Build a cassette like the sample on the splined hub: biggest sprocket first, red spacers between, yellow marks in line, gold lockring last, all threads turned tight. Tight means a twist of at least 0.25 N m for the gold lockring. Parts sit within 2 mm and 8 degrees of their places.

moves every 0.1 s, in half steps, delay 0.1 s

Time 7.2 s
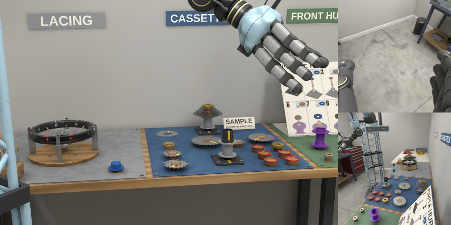C513 R570527474573555460451500413152t500408676i530590678m500590678r470590678e518374487

hold
R500502511500496500500
R501506533500492503500
R500510559499484504500
R498512583499478504500
R497514599499474507500
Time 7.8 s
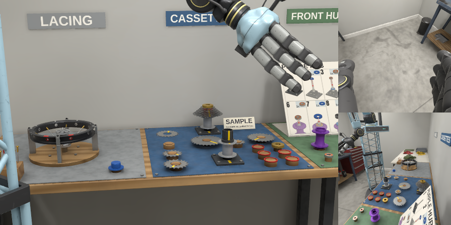C513 R570528483575557465459499409152t500408676i530590678m500590678r470590678e518375490

R494516607499472507500
R488516610499470507500
R481518612497468508500
R478518612497468508500
R474518610497468506500
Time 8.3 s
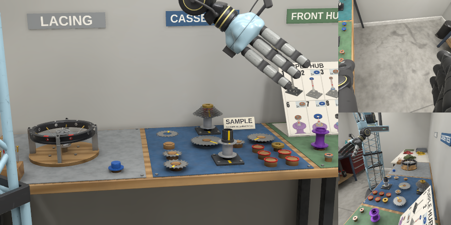C513 R566533514578562486487494401152t500408676i530590678m500590678r470590678e515377504

R470518609497468506500
R465516607496468507500
R460514604496468507500
R456516603496468507500
R451518602496468507500
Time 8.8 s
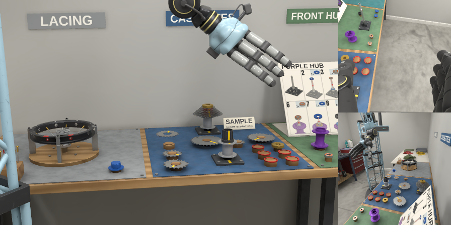C513 R557538543575566505515490402152t500408676i530590678m500590678r470590678e512380516

R450516600497468506500e487512538
R444516597496468504500e487514538
R440516596494468506500
R434516593494468506500
R432514590494468506500
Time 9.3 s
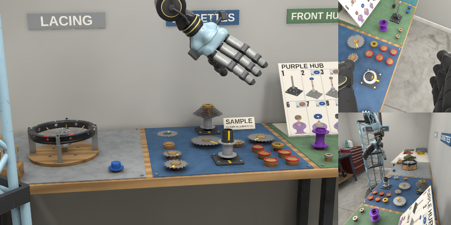C513 R542542569568570522543487411152t500408676i530590678m500590678r470590678e507382527

R429516587493468504500
R426516584493468504500
R422516580493468504500
R419514577493468504500
R416514574493468504500
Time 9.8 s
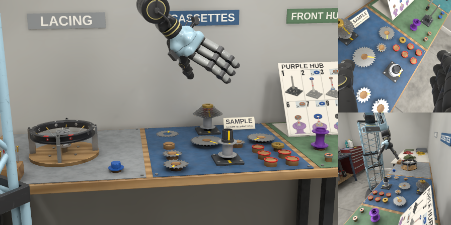C513 R524546589559574534564483425152t500408676i530590678m500590678r470590678e501384537

R412516573494466503500
R408516569493466501500
R406516564493466501500
R403514559491468503500
R402514555491468503500
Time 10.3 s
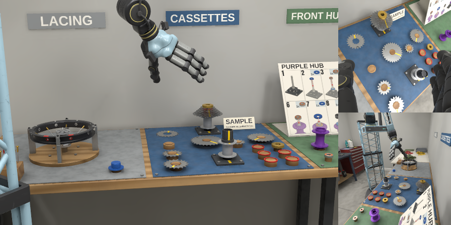C513 R498551608544578545585480452152t500408676i530590678m500590678r470590678e489387551

R399514552492466500500
R398516547492466500500
R395516545492466500500
R395514539492466500500
R394514535492464500500
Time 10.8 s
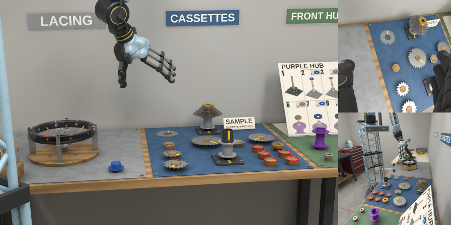C513 R471555621530581550595477481152t500408676i530590678m500590678r470590678e476389563

R392514530492464500500
R388516526490466499500
R388516521490466499500
R387514516492464497500
R388514512492464497500
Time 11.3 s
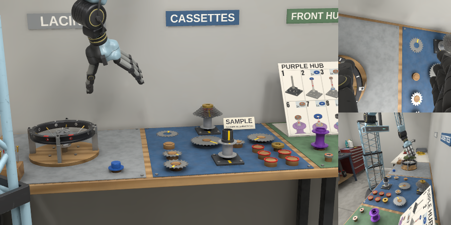C513 R442559628515585550596474514152t500408676i530590678m500590678r470590678e459390572

R387514508492464497500
R385514503490464496500
R385514498490462496500
R387514494492462494500
R397512492493466496500
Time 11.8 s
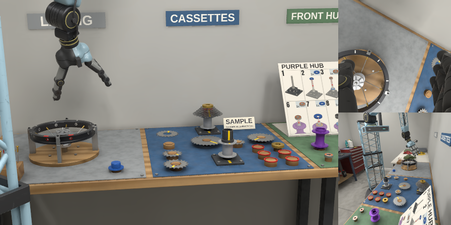C513 R412563628503589546584473547152t500408676i530590678m500590678r470590678e438391579

R408510489493470496500
R428508490494476497500
R445506490496482499500
R469504494499488499500
hold
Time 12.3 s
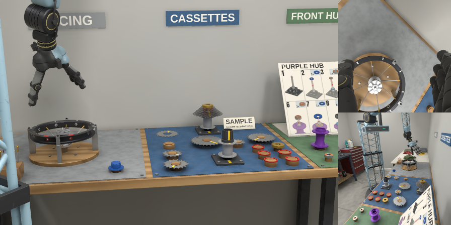C513 R395565626497590542573473563152t500408676i530590678m500590678r470590678e426392581

hold
R501498499
hold
hold
R501498499
hold
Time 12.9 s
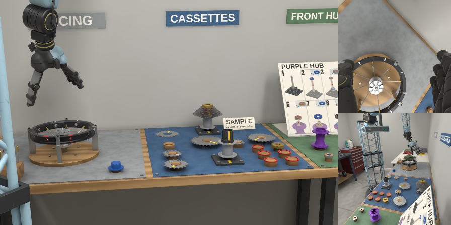C513 R394565626497590542572473564152t500408676i530590678m500590678r470590678e425392581

hold
hold
B500500499
B503500493
B507500481
B511500468
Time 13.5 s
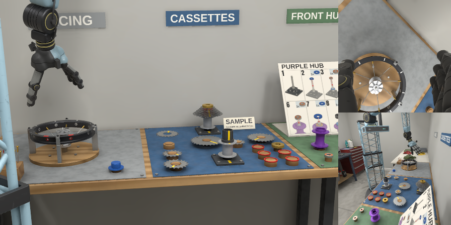C513 R396565626497590543573473563152t500408676i530590678m500590678r470590678e428392582

B515499456
R506500500 B518499446
B521499438
B524499432
B526498427
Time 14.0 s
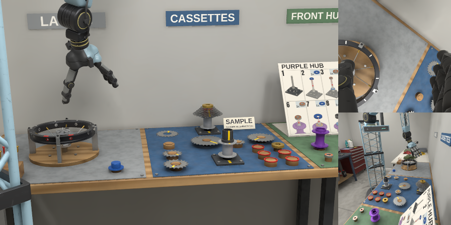C513 R434565632505590542583473549152t500408676i530590678m500590678r470590678e459392582

R503500499 B526498424
B526498426
R499498497500502500500 B525498430
B523498434
B520499441
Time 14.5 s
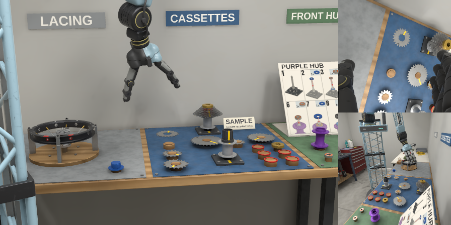C513 R489565628516591539593473524152t500408676i530590678m500590678r470590678e499392574

B517499452
B513499462
R496500501 B509499473
R496500501500498500500 B505500487
R494498501
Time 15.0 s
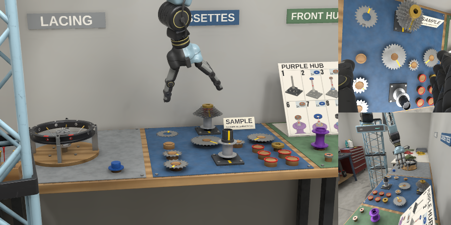C513 R518565620521591537596473511152t500408676i530590678m500590678r470590678e517392566

R496498501
hold
hold
R504506501498498500500
R504512503496496501500t500504500i500496500m500496500r500496500
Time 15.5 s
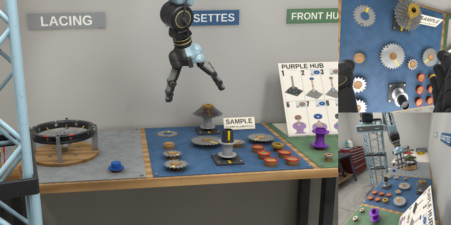C513 R517565620521591537596473512152t500408676i530590678m500590678r470590678e517392567

R506520503493494503500t500507500i500493500m500493500r500493500
R511528506489492502500t500510500i500490500m500490500r500490500
R515540507486488501500t500510499i500490499m500490499r500490499
R519550510483486503500t500509499i500489499m500489499r500489499
R521558510479484504500t500508500i500489500m500489500r500489500
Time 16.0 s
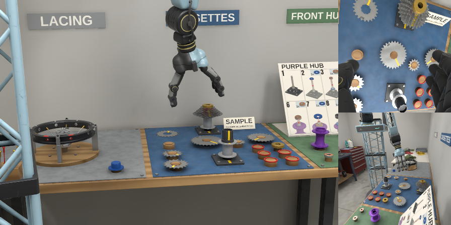C513 R520573621517594530595476521135t500419676i530578678m500578678r470578678e512397573

R524562513478482506500t500507500i500490500m500490500r500490500
R524564513478480506500t500507500i500489500m500489500r500489500
R524566511478480506500t500507500i500495500m500495500r500495500
R522564510478482506500t500508499i500495500m500495500r500495500
R521560510480482507500t500508499i500496500m500496500r500496500
